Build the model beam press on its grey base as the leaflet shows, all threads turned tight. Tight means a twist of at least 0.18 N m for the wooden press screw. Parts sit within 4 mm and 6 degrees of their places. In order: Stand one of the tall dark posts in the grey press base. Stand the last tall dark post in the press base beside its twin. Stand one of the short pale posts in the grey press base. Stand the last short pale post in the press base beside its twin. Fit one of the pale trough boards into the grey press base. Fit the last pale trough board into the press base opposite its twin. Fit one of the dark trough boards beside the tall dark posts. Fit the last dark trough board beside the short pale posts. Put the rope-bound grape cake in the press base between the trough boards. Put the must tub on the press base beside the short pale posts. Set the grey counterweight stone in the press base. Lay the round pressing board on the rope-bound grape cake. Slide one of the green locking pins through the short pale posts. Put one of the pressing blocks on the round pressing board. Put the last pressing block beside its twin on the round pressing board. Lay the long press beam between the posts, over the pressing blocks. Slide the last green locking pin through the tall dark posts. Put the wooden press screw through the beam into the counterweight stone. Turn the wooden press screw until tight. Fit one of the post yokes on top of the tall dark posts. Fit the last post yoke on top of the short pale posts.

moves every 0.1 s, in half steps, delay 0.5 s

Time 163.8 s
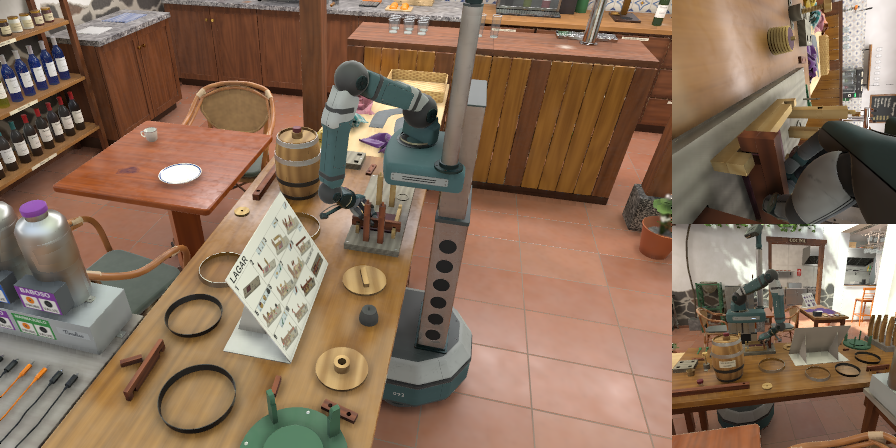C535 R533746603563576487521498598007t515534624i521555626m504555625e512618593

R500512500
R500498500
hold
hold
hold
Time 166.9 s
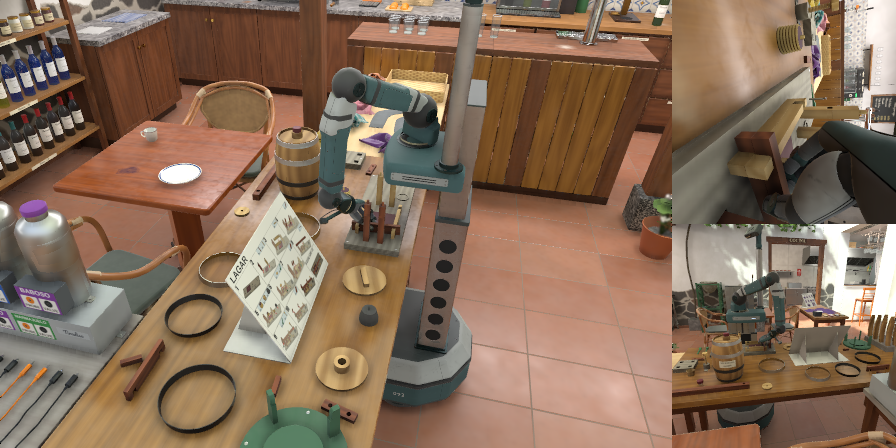C535 R533751603563576487521498598007t515533624i520555625m504555625e511622591

hold
Rt501510497i500493497m500497498
Rt500501500i500499500m500499500
Rt500498500i500502500m500502500
Rt500496500i500504500m500504500
Rt500495500i500508500m500508500
hold
Rt500501500i501504500m500504500
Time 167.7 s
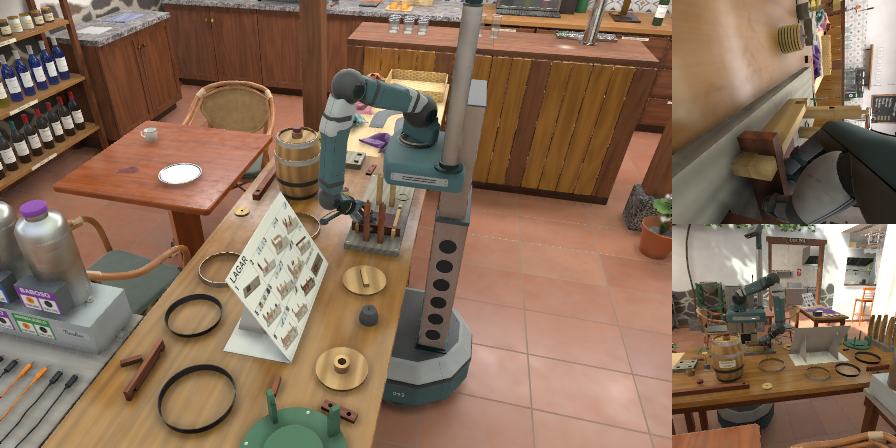C535 R533751603563577487521498598008t515533624i520556626m504556625e511622591

hold
R500492500
R500478500
R502464500
R502456500
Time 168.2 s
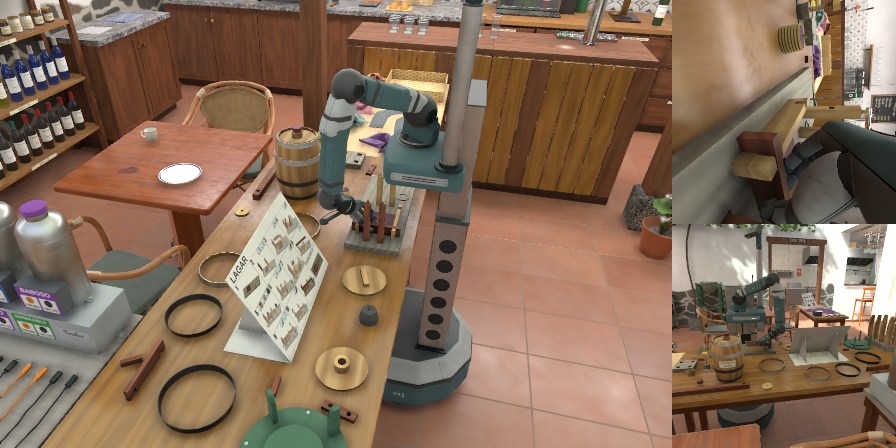C535 R533751603563576487521498598021t515528624i520564626m504564625e511622591

R500462500
R500482500
hold
hold
R482488509500510500500t500493500i500506500m500506500
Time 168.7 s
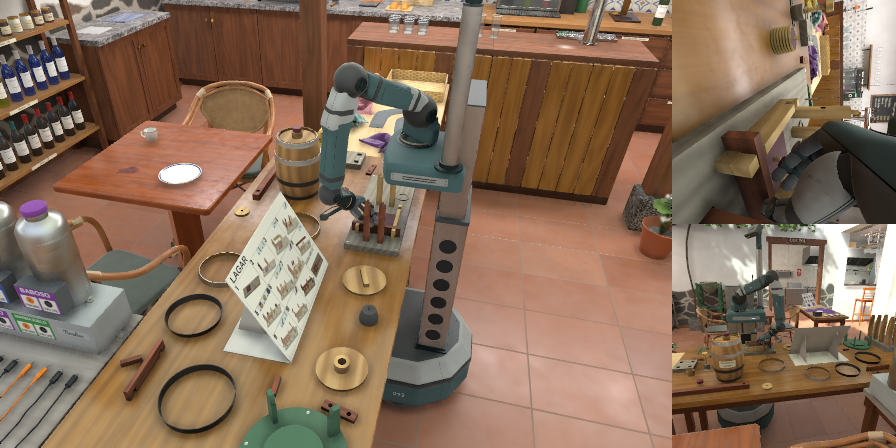C535 R533744603563577487521498598019t515530624i521564626m504564625e513616593

R462476522500520500500
R445468535498528500500i500505500m500505500
R440464542496530501500
R444464539487524506500
R453466536478512510500
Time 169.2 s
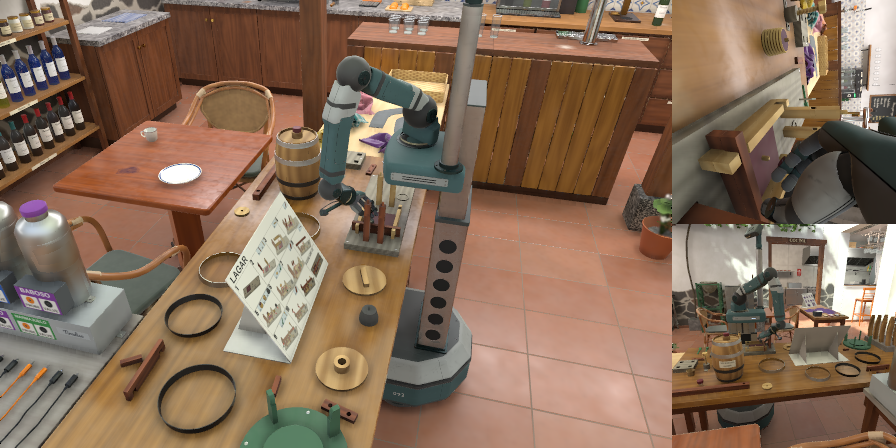C535 R532741603563577486524498597022t515528624i521565626m504565625e513613596

R463472528473502516500
R468474523473496518500
R472474521472492520500
R472472521474490522500
R469470525476490522500
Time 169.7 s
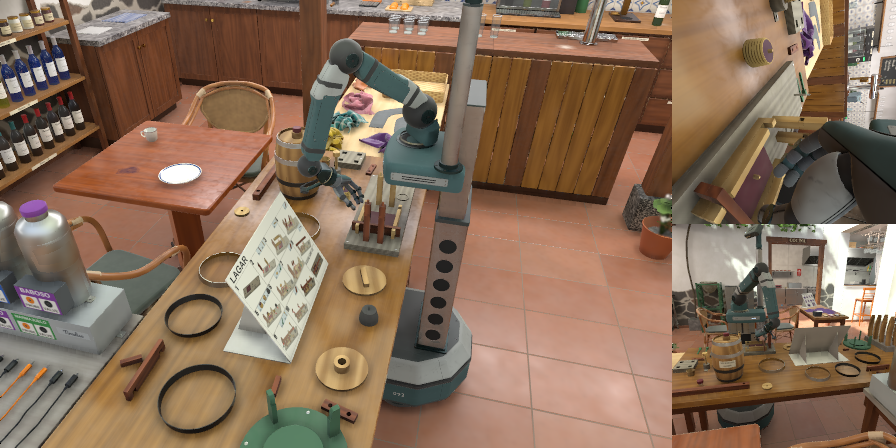C535 R517732613555576465545509589032t515523624i521570626m504570625e510605616

R469468527477488524500
R469464529479488525500
R468460531481488525500
R468458535485486528500
R467458537487484530500
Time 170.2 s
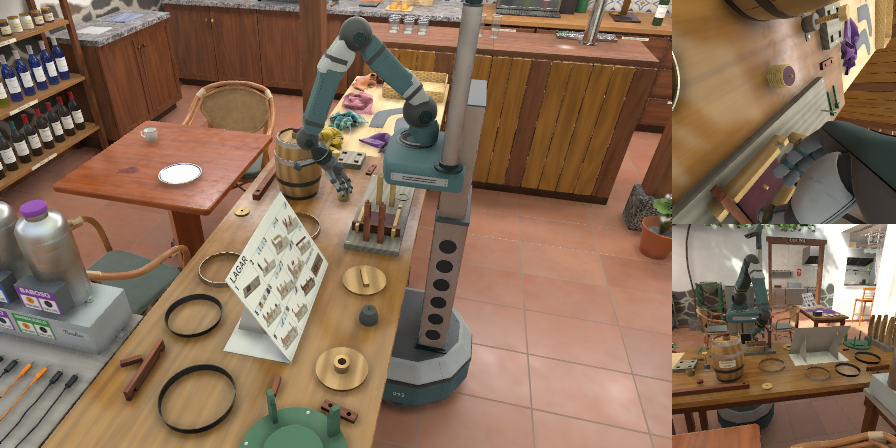C535 R508724619543574448534540585032t515523624i521570626m504570625e518593629

R471456540489484529500
R471454540493486527500
R476460534496488524500
R483468527497490518500
R491482515498494510500
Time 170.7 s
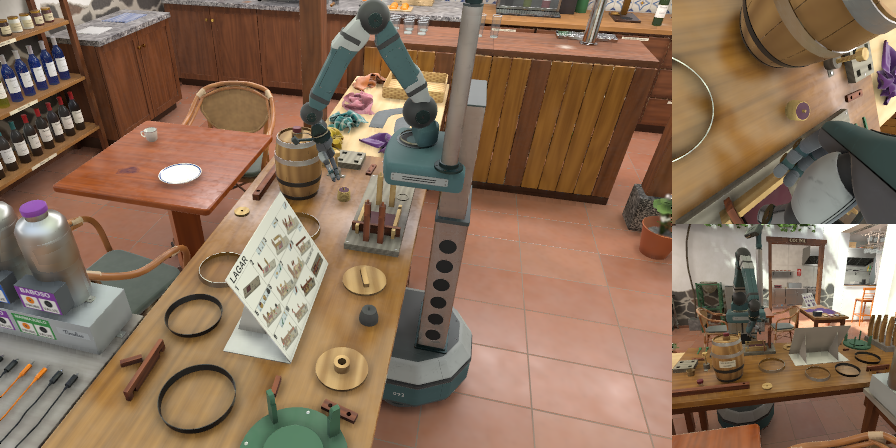C535 R498713628532574441510560580032t515523624i521570626m504570625e532583638

hold
R498500498500500500500
hold
hold
hold
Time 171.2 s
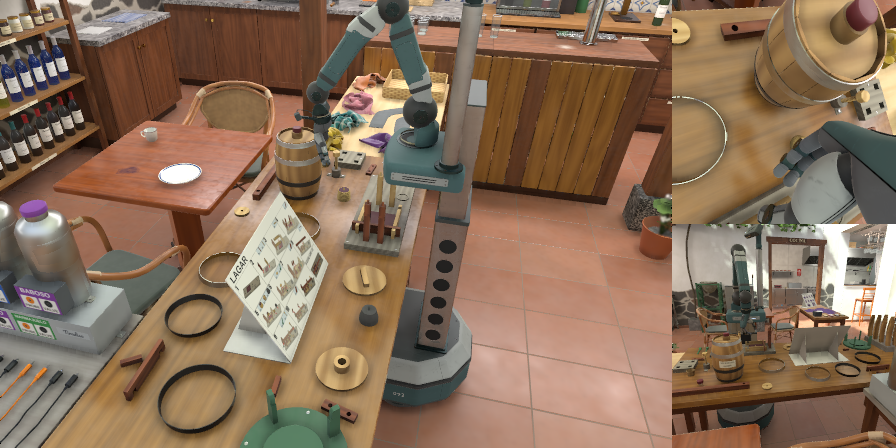C535 R493704637524577440490563577032t515523624i521570626m504570625e544578641

B498500502
B491500509
B481500519
B471499530
R505498497 B462499540
B454498546
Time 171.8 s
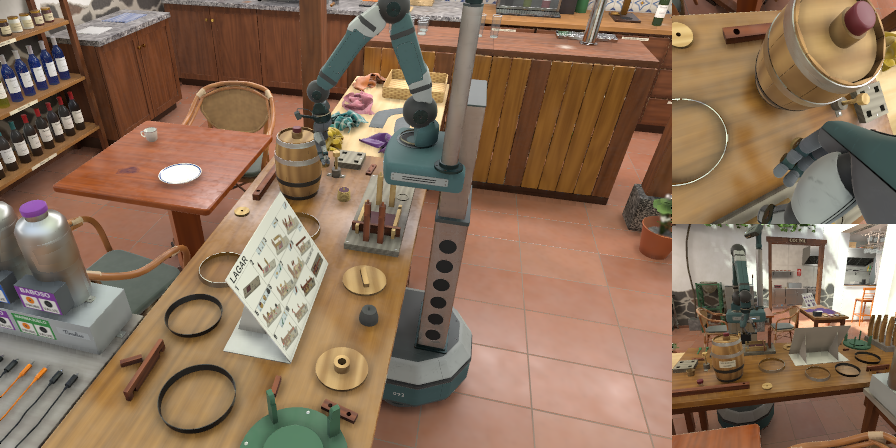C535 R492704637524577440490563577032t515523624i521570626m504570625e544578641

B448497553
B442497558
B437496561
B434496566
B432496568
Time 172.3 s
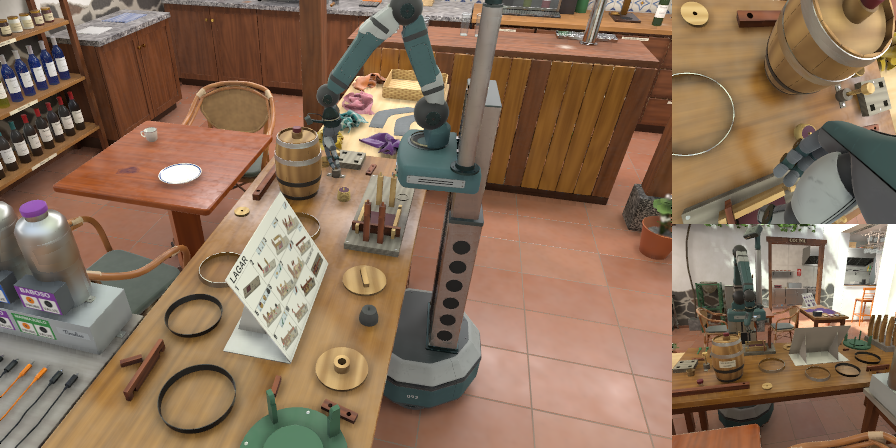C535 R507704624530577443482563576032t515523624i521570626m504570625e561578632

B432496567
B433496567
B436496564
B441496559
B446497553
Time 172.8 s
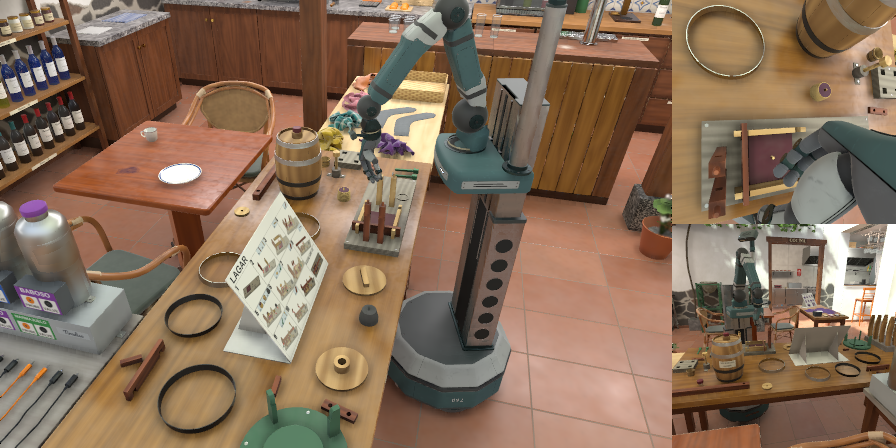C535 R545704601542577452465563569032t515523624i521570626m504570625e596578622

B453497544
B461498537
B470498529
B479499519
B489499510
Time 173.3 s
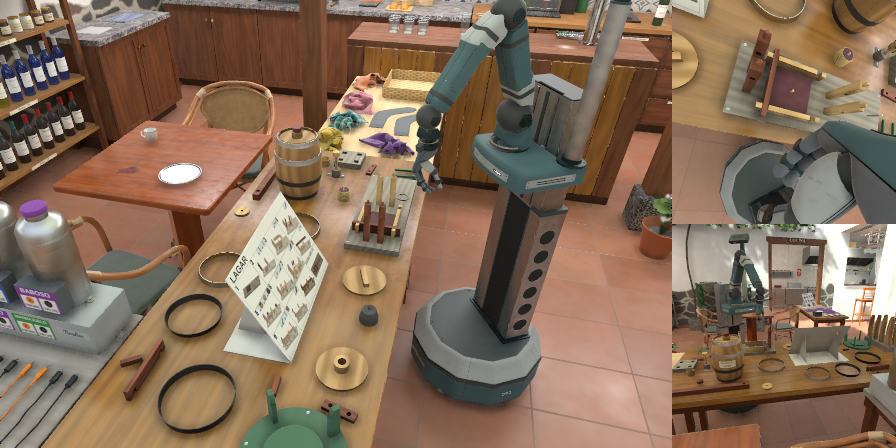C535 R589704587553577463449563559032t515523624i521570626m504570625e633578620

R496500501 B497499505
B501499510
B501499520
B500499530
R503500500 B500499538
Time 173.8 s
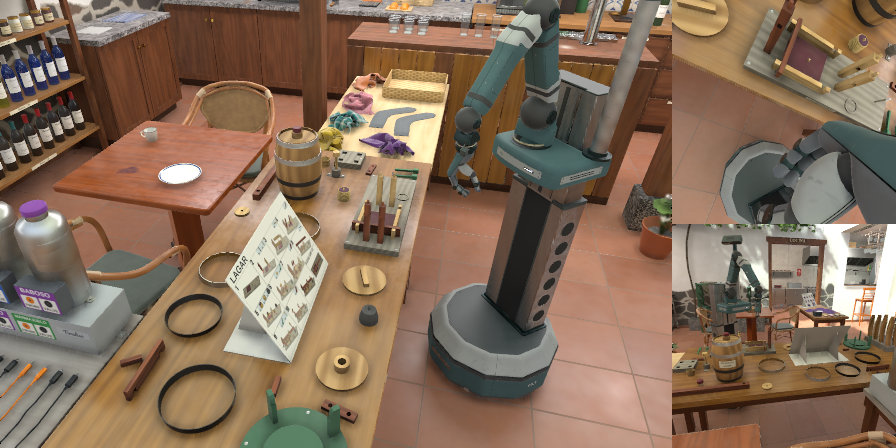C535 R611704585556577470443563552032t515523624i521570626m504570625e648578622

R502500499 B500499545
B500499553
B500499559
B500499565
B500499570
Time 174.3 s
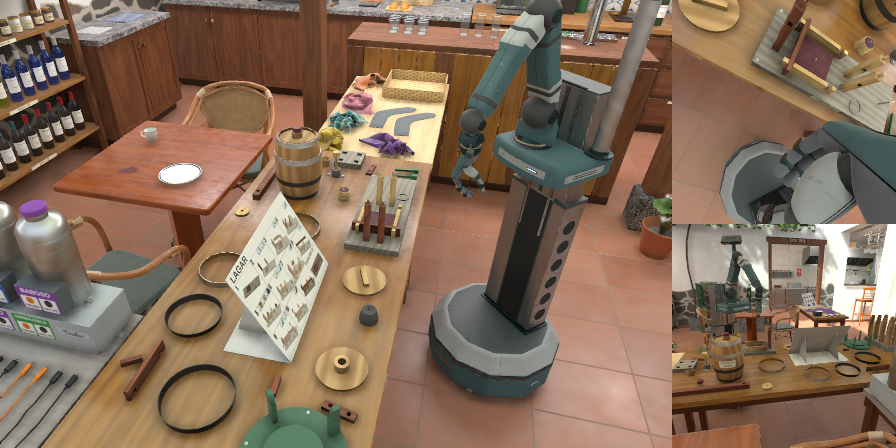C535 R615704581558577473439563549032t515523624i521570626m504570625e650578619

R500500500500498500500 B501499575
B501499578
B500499580
B500499581
B501499580
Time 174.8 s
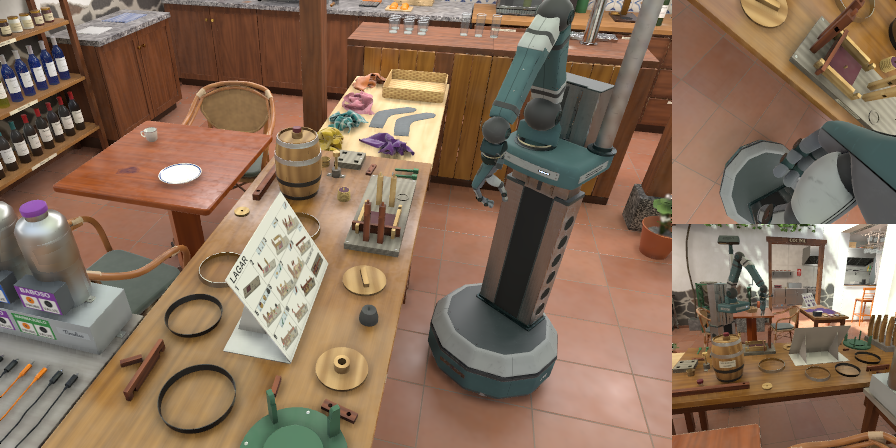C535 R631704567563577487430563534032t515523624i521570626m504570625e657578612

R500500500 B501499579
B501499577
B501499574
B501499569
B501499563
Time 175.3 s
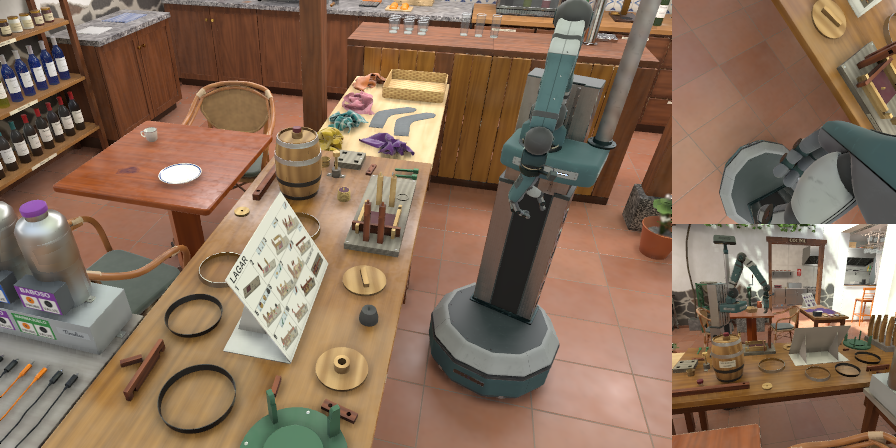C535 R656704555564577507423563511032t515523624i521570626m504570625e668578605

B501499557
R498500500 B501499550
B501499543
B501499534
B500499525
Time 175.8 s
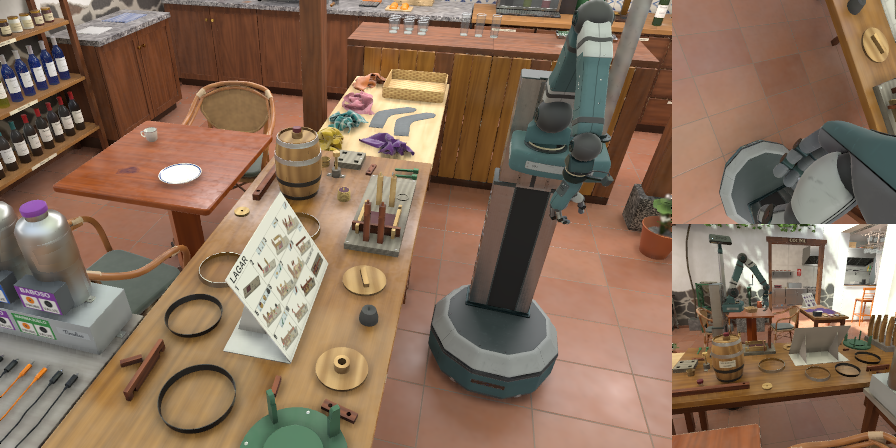C535 R683704551559577524423563489032t515523624i521570626m504570625e679578602

R497500501500502500500 B500499516
R497500501
B503499500
B508499495
B513499494
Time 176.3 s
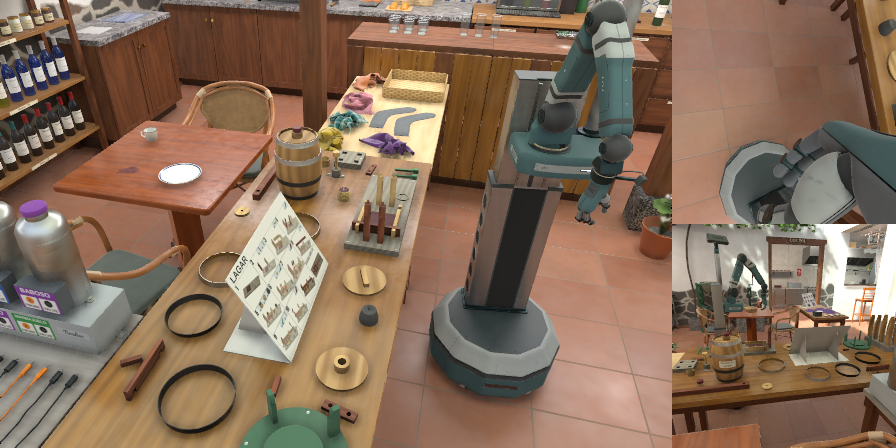C535 R698704551555577534426563477032t515523624i521570626m504570625e686578602

B518499494
B524499493
B529499492
B534499491
B538499488
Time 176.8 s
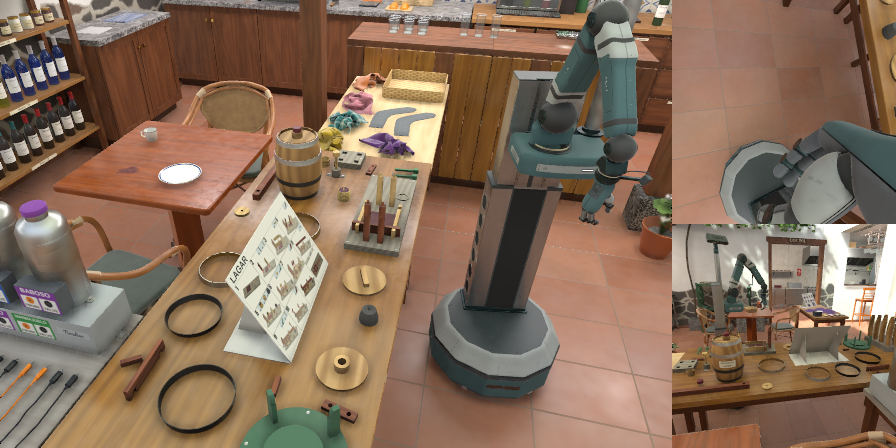C535 R698704550555577533426563477032t515523624i521570626m504570625e685578599

B543499485
B547499483
R499500498 B551500480
B555500477
R498500500 B559500472
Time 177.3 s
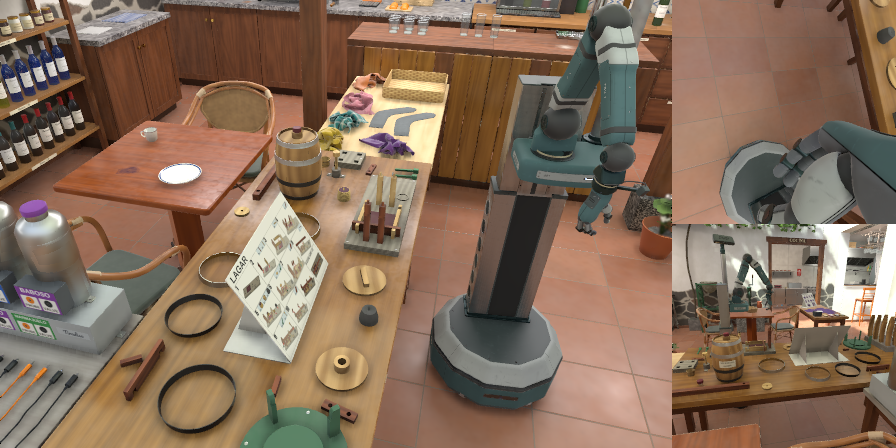C535 R689704533557577529424563482032t515523624i521570626m504570625e679578582

B562499469
B564499466
B567499464
B569499463
B571499461
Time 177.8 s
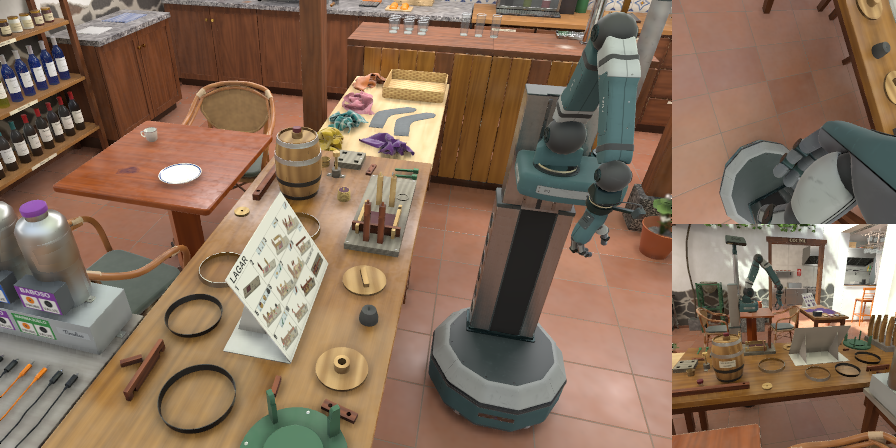C535 R674704506560577523423563490032t515523624i521570626m504570625e669578555

B572499458
B572498456
B573498455
B573498457
B574498457
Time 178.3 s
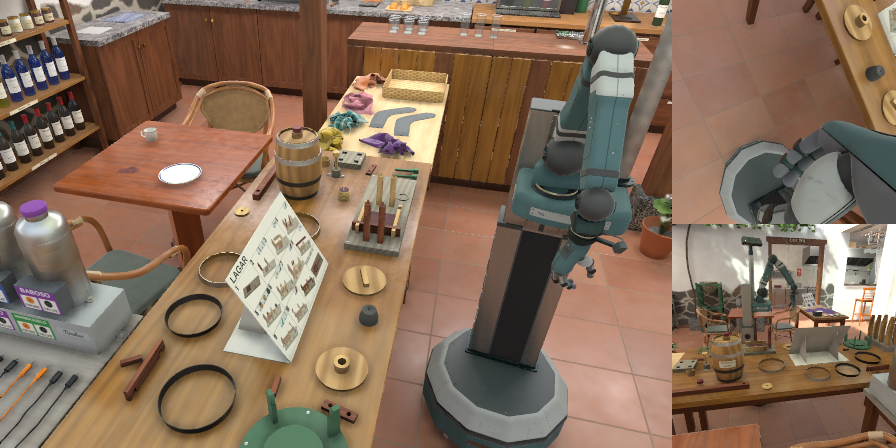C535 R649704473562577515422563501032t515523624i521570626m504570625e650578521

B572498457
B571498457
B569498458
B567498459
B565498461
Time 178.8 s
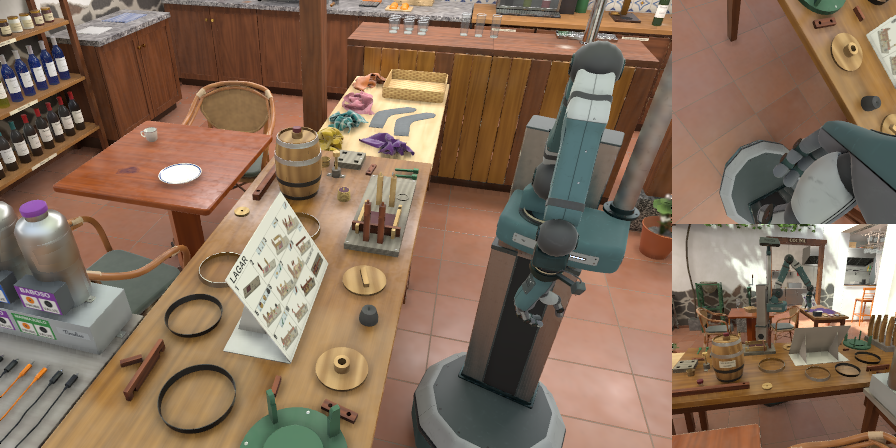C535 R616704441564577504424563514032t515523624i521570626m504570625e625578488

B563498463
B559498465
B556498467
B552498470
B548498473
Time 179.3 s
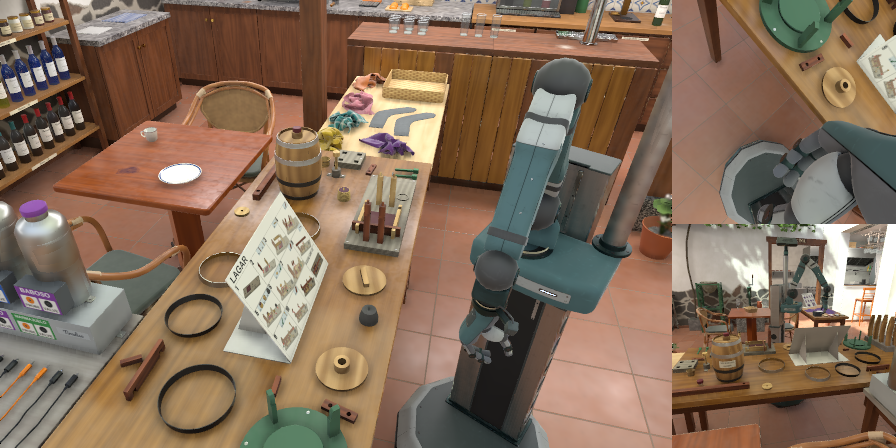C535 R580704416564577494427563526032t515523624i521570626m504570625e597578462

B543499476
B539499479
B534499480
B529499483
B524499487
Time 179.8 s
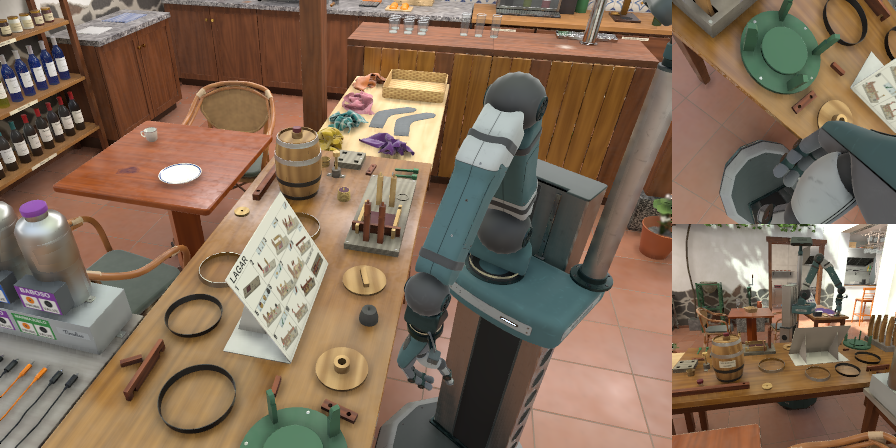C535 R547704400563577486431563535032t515523624i521570626m504570625e571578444

B519499490
B513499493
B507499496
hold
hold
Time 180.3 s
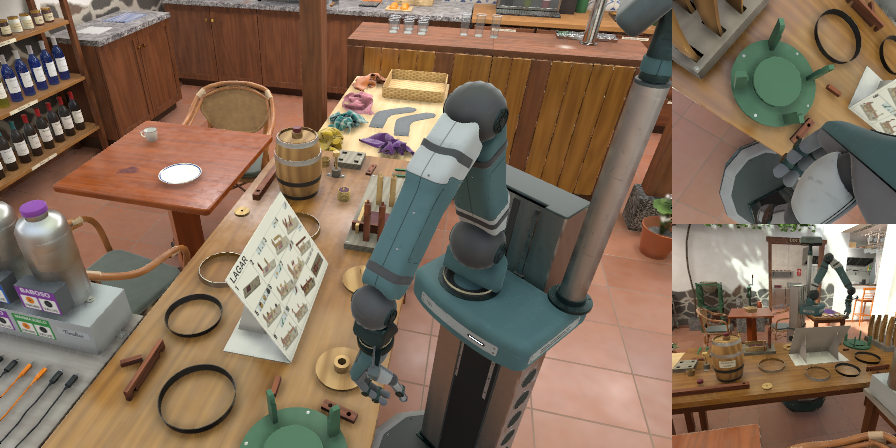C535 R527704393561577481434563540032t515523624i521570626m504570625e555578435

hold
hold
R462514489495498503500 B500500500
R425526481489498509500
R405532483488498511500
